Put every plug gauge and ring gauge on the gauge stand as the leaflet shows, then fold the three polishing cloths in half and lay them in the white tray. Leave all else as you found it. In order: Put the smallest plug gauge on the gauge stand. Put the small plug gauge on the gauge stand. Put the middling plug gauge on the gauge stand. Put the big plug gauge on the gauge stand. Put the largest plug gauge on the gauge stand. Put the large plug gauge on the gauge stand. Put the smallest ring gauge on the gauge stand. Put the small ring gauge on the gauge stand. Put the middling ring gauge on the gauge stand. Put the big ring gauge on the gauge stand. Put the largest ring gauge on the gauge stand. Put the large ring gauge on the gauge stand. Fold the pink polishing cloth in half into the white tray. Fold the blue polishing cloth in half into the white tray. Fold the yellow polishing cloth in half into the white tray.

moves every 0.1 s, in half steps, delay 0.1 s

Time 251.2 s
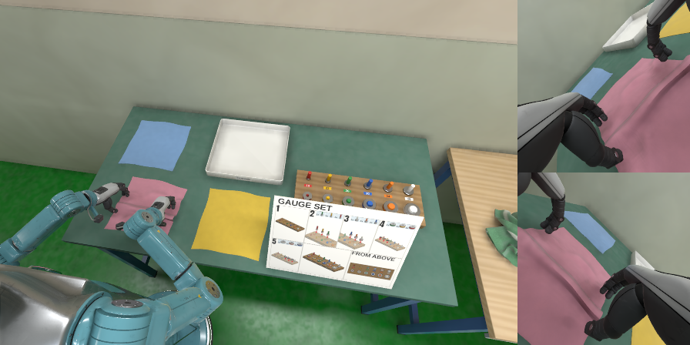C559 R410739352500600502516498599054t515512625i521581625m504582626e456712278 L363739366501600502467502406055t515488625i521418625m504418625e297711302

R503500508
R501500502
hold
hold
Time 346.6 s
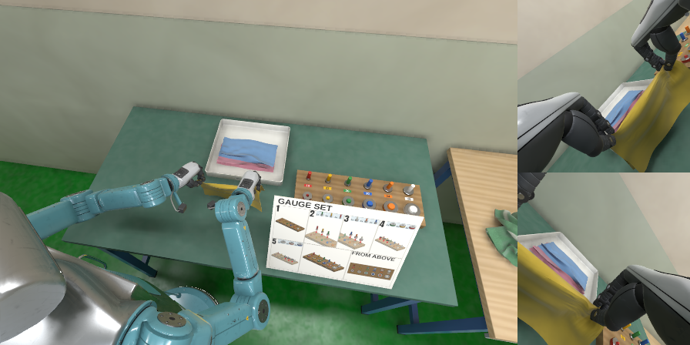C559 R493714366523593528528466590000t516531624i521546624m505546625e490712268 L445714375521594527454534418000t516466624i522453625m504454624e354701343

R507522499503500497500 L509522497503500497500
R507520499503500497500 L507520499503500497500
R506518500504500499500 L506518500503500497500
R504512499 L503510500
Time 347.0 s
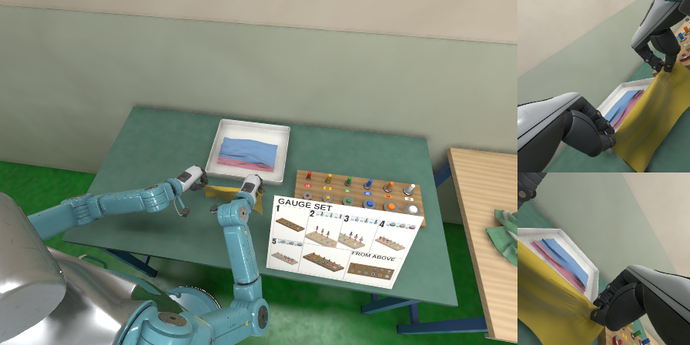C559 R495718366525592530528464589000t516531624i521546624m505546625e490713266 L447718375523593529455537419000t516466624i522453625m504454624e354703341

hold
hold
hold
hold
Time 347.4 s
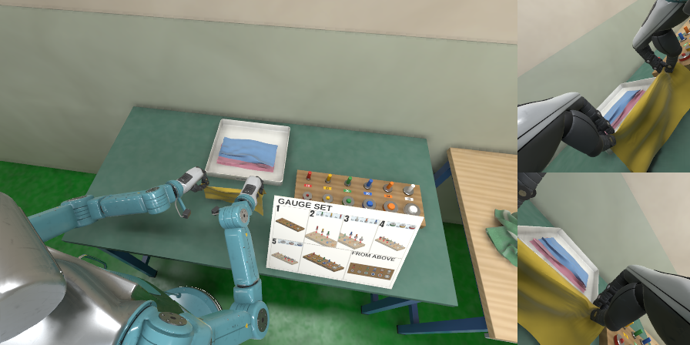C559 R495720366525592531528463589000t516531624i521546624m505546625e490714264 L447720375524592530455538419000t516466624i522453625m504454624e353704340

hold
R499500501
hold
hold
hold
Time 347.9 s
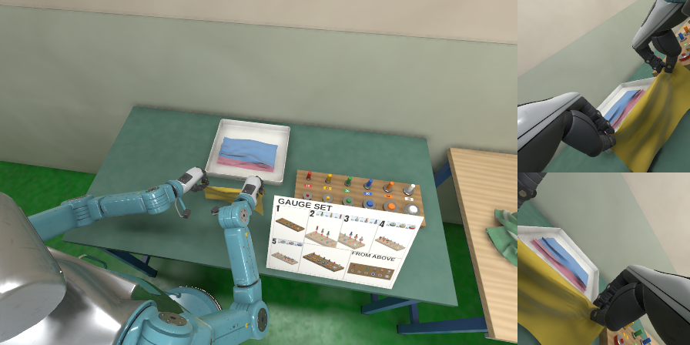C559 R495720366525592531528463589000t516531624i521546624m505546625e489714264 L447720375523593530455538419000t516466624i522453625m504454624e353704340

hold
hold
hold
B505501500
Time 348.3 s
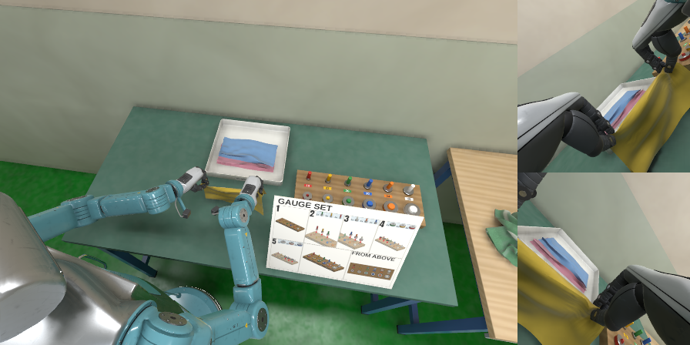C559 R495720366525592531528463589000t516531624i521546624m505546625e489714264 L447720375523593530455538419000t516466624i522453625m504454624e353704340

B517502500
B531504500
B540505500
R501502504 B539505500
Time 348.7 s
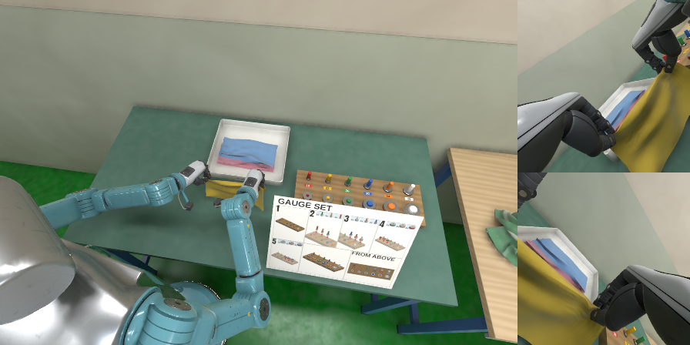C559 R498720378525592531528463589000t516531624i521546624m505546625e492714276 L450720386523593530455538419000t516466624i522453625m504454624e356704352

B528503500
hold
L500498494501500501500
hold
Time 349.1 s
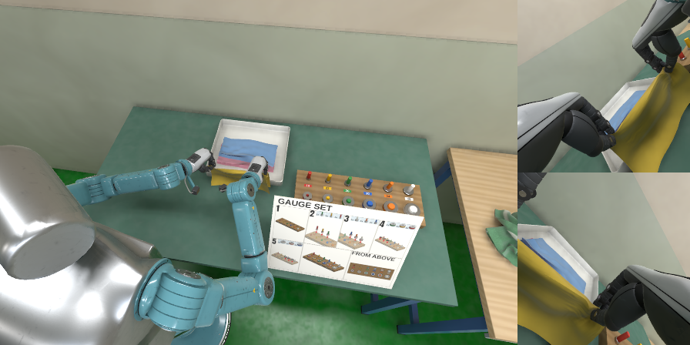C559 R499720385525592531528463589000t516531624i521546624m505546625e494714283 L452720394523593530455537419000t516466624i522453625m504454624e358703359

hold
R501502504
hold
L499498499
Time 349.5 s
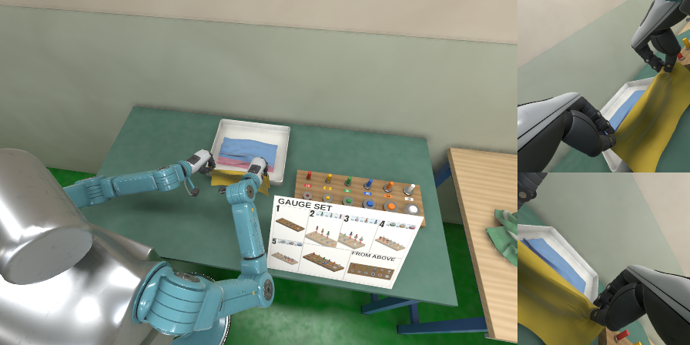C559 R499719385525592531528463589000t516531624i521546624m505546625e494714283 L451720393523593530455537419000t516466624i522453625m504454624e358703359

hold
hold
hold
hold
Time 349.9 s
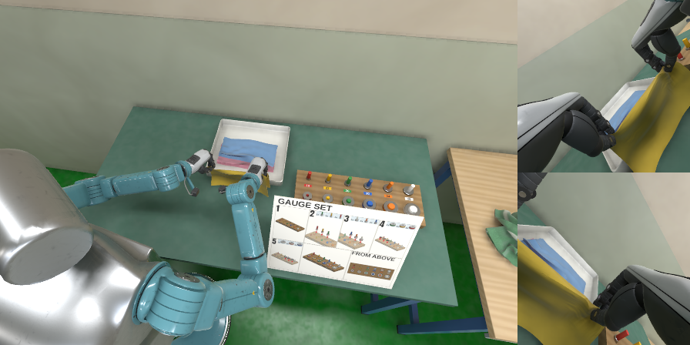C559 R499719385525592531528463589000t516531624i521546624m505546625e494714283 L451720393523593530455537419000t516466624i522453625m504454624e358703359

hold
hold
hold
hold
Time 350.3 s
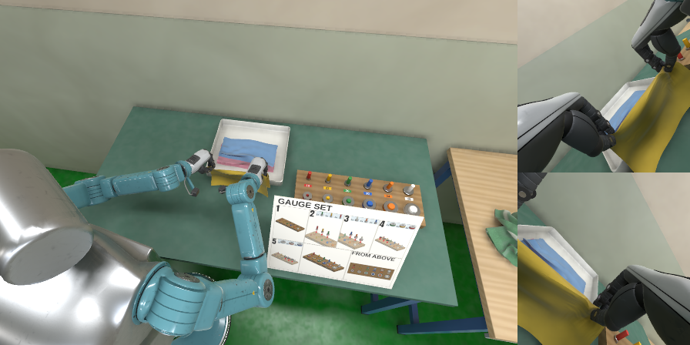C559 R499719385525592531528463589000t516531624i521546624m505546625e494714283 L451720393523593530455537419000t516466624i522453625m504454624e358703359

hold
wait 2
R501500501 L501500501
R503502509 L503502509
R504506518 L504506518
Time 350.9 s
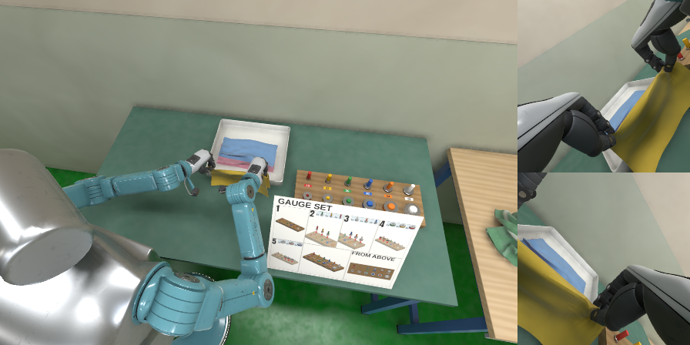C559 R500720386525592531528463589000t516531624i521546624m505546625e494713283 L452720394523593530455537419000t516466624i522453625m504454624e358703359

R504508524 L505508523
R506508524 L506506524
R506506524 L506506524
R505506523 L505506523
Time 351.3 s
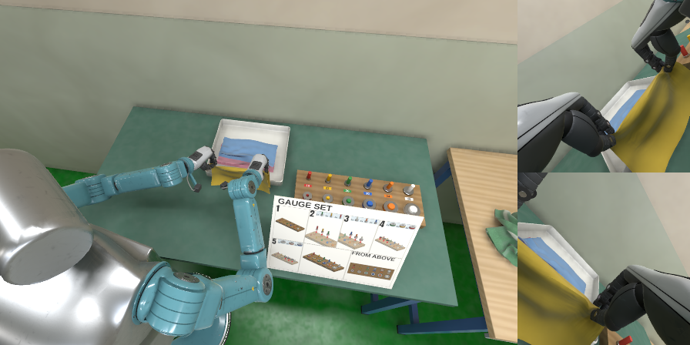C559 R501721391525592531528463589000t516531624i521546624m505546625e493713287 L453722399523593530455537419000t516466624i522453625m504454624e359702360

R505508523 L505506523
R505508523 L505506523
R504508524 L505508523
R502508523 L505508523
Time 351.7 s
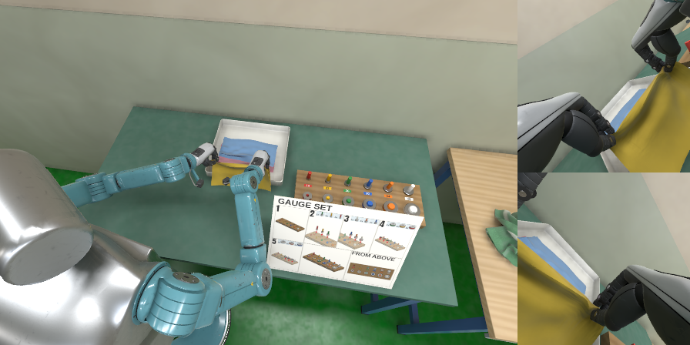C559 R502723396525592530528463589000t516531624i521546624m505546625e492712291 L454723404523593530455537419000t516466624i522453625m504454624e360701361

R502508523 L504508524
R505510523 L502508523
R505508523 L502508523
R504508524 L505508523
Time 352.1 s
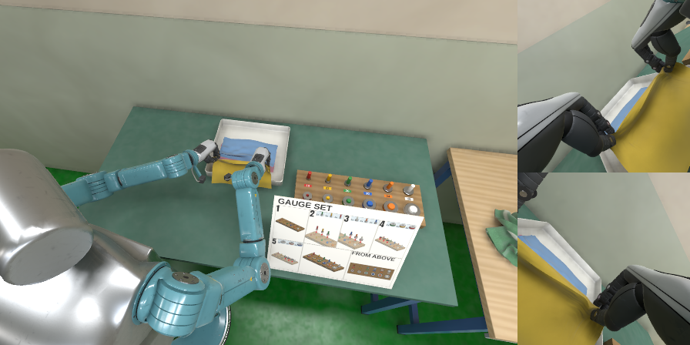C559 R503725401525592531528463589000t516531624i521546624m505546625e491711295 L455725409523593530455537419000t516466624i522453625m504454624e361700361

R502508523 L504508524
R505508523 L502508523
R504508521 L504508521
R504508521 L505508520e504490507
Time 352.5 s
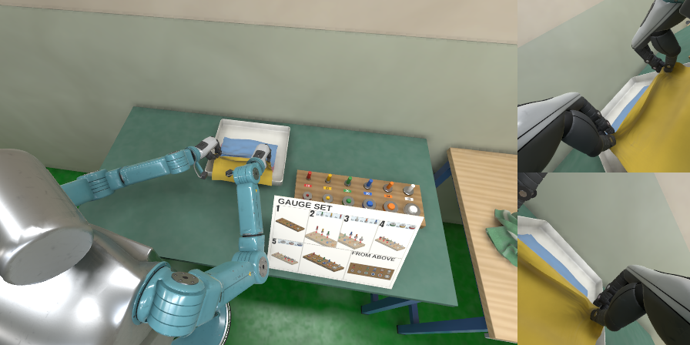C559 R503727406525592530528463589000t516531624i521546624m505546625e490710299 L455727414523593530455537419000t516466624i522453625m504454624e362699362

R504506521 L502508520
R504506518 L502506520
R504506518 L504506518
R504506518 L504506518
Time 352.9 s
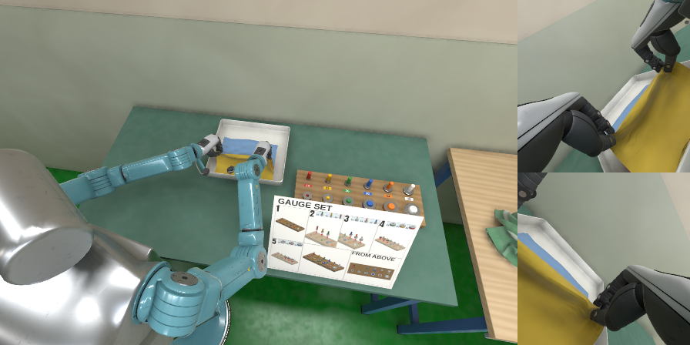C559 R504728410525592531528463589000t516531624i521546624m505546625e489708302 L456728418523593530455537419000t516466624i522453625m504454624e363697363

R501506518 L502506520
R502506520 L502506520
R504506518 L502506517
R504508518 L502508517
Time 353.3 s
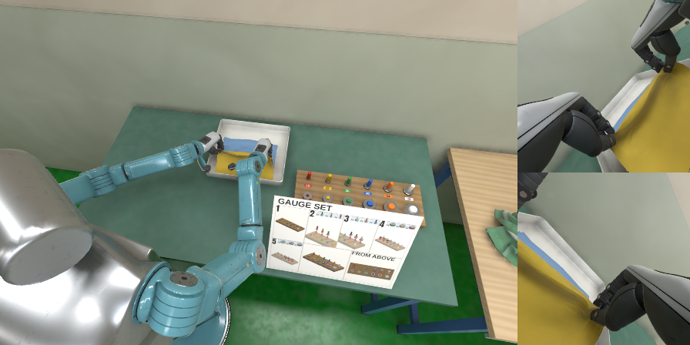C559 R505729414525592531528463589000t516531624i521546624m505546625e488707306 L457729422523593530455537419000t516466624i522453625m504454624e365696364

R504508518 L504508518
R502508517 L504508518
R502510517 L502510517
R502510517 L501510516
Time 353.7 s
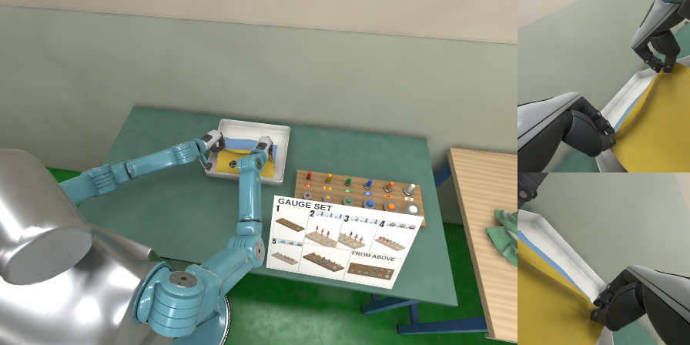C559 R505731418525592531528463589000t516531624i521546624m505546625e487705309 L457731426523593530455537419000t516466624i522453625m504454624e367695364

R502512517 L502512517
R502512517 L502512517
R504512516 L502512514
R502514514 L502512514
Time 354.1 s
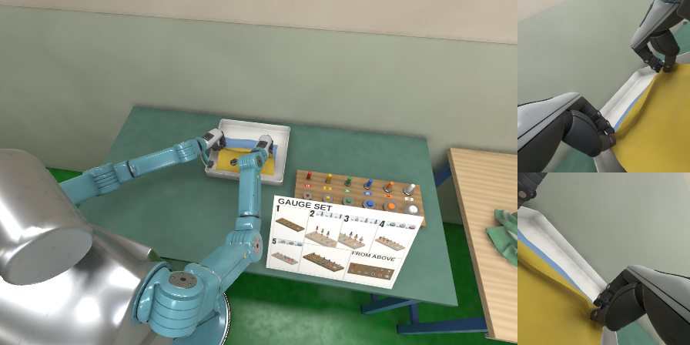C559 R506734421525592531528463589000t516531624i521546624m505546625e485703312 L458734429523593530455537419000t516466624i522453625m504454624e369693364

R501514516 L502512517
R502512517 L502512517
R504512516 L502512514
R502512514 L502514514
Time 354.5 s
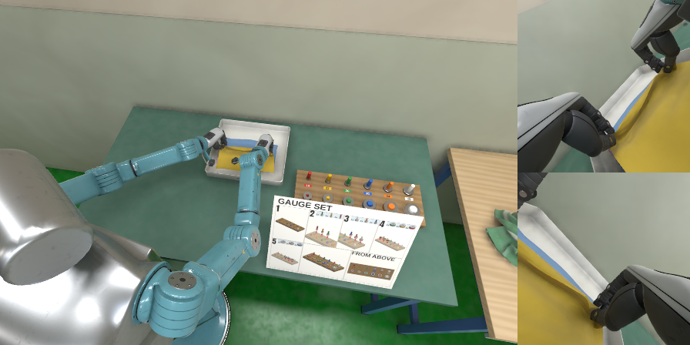C559 R506737425525592531528463589000t516531624i521546624m505546625e484701316 L458737433523593530455537419000t516466624i522453625m504454624e372692364

R501512513 L502512514
R503510511 L503510511e511484506
R501506507
R500502503 L498502504
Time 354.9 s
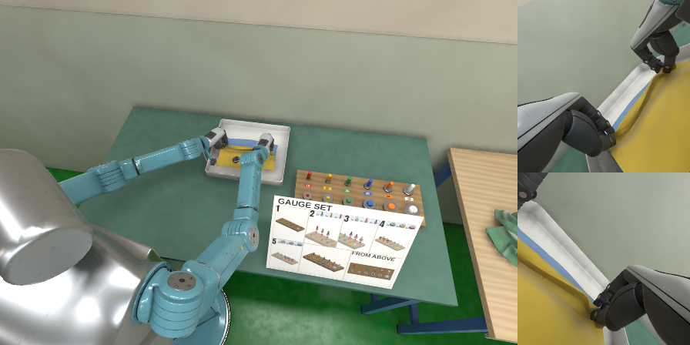C559 R507739427525592531528463589000t516531624i521546624m505546625e483699318 L459739435523593530455538419000t516466624i522453625m504454624e375689364

hold
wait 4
R501500501m500498498 L501498501m500501500
R501498504t500507498i499500499m499503499 L504498504t500495499i499501500m500496501
R501496507t500501500i500514503m499513501 L503496506t500502500i500487502m500487502e505488506
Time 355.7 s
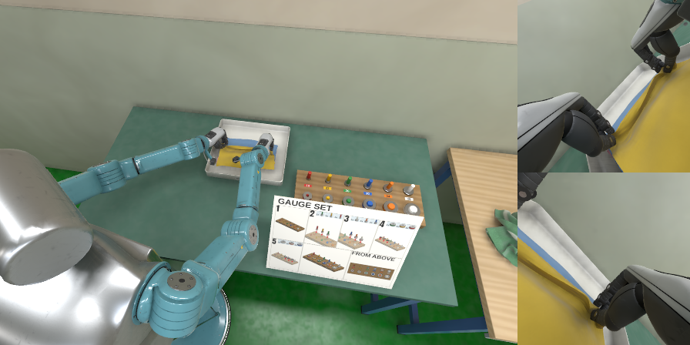C559 R507739427525592531528463589000t516531624i521546624m505546625e483699319 L459739435523593530455537419000t516466624i522453625m504454624e376689364

R501496507t499497500i500518501m500514500 L503496506t500506501i500483501m500485501e503486509
R501496507t499494500i500517500m500517500 L503498506t500508501i500482501m500486500e504486507
R503498506t500495500i500510499m500511500 L504498504i500490499m500490500e507488504
R503498506 L504496504t500503500e506490503
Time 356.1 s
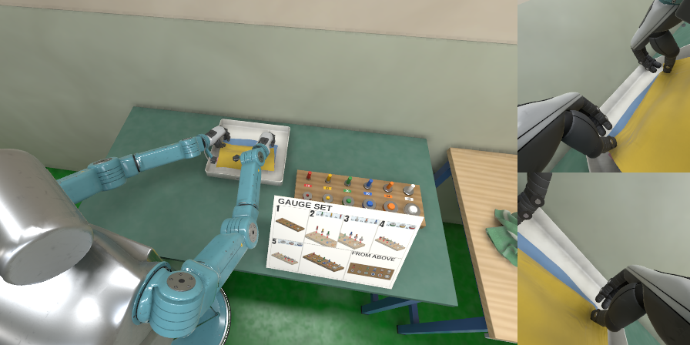C559 R507738429525592531528463589020t515528624i521564625m504563625e483697320 L460738437523593530455538419020t515471625i521435626m504438625e377686366

R501496504i500502500 L504496504t500499500i500501500m500498501e506490503
R501496507t500498500i500502500m500502500 L501496507t500502500i500498500m500497500e506488503
R500494508 L500494508m500498500e504488504
R500494508 L500494508e504488504
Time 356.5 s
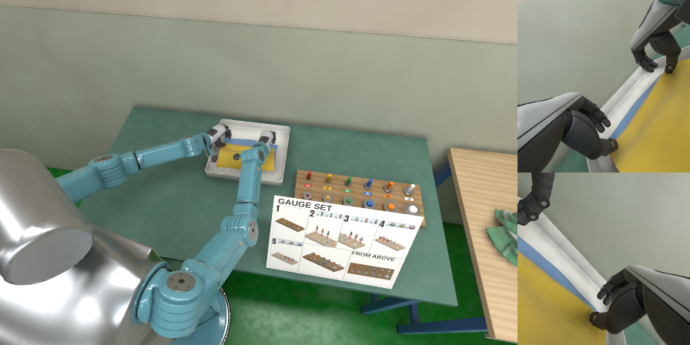C559 R508737430525592531528463589026t515526624i521567625m504567625e482696322 L460737438523593530455537419025t515473625i521433625m504433625e378684367

R500494508 L500494508e504488504
R500494508 L500494508e504488504
R500490508t500496500i500504500m500504500 L498492507t500502500i500498500m500498500e501488504
R498486504t500494500i500506500m500506500 L497486506t500506500i500494500m500494500e493488510
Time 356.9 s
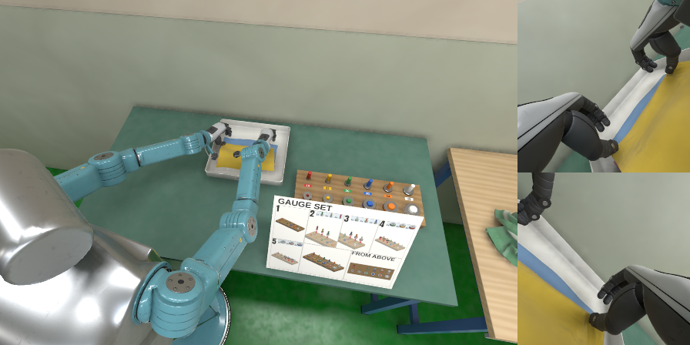C559 R507736432525592531528463589028t515525624i521568625m504568625e482694324 L460736440523593530455537419027t515474625i521432625m504432625e379681368

R494480500 L496480501t500506500m500494500e484490515
R494476497 L494474497
R493470496 L493470496
R492468494 L492468494
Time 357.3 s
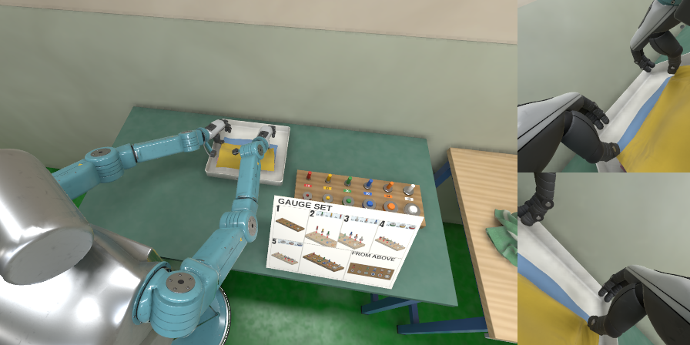C559 R506731432525592531528463589039t515520624i521574625m504574625e483695323 L459731440523593530455538419039t515480625i521426625m504426625e374680371

R495468494t500499501 L492468494
R495468494 L492468494
R493470496 L493470496
R493476496 L494474497
